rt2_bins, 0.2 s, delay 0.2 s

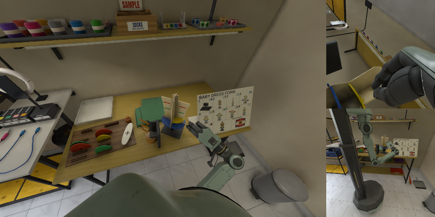R 434 245 996, 18 96 -23, -48 29 83, 0, tips 20 51 148, 30 63 150, 8 62 150, -13 49 73. Base. Head 51 46. Camera 81 62 1520, 44 54 -72, 77 -63 0

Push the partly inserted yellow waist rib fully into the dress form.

0 119 131 128 117 104 117 255 128 128 128 128 128 128 128 128 128 128 128 128 128 128 128 128 128
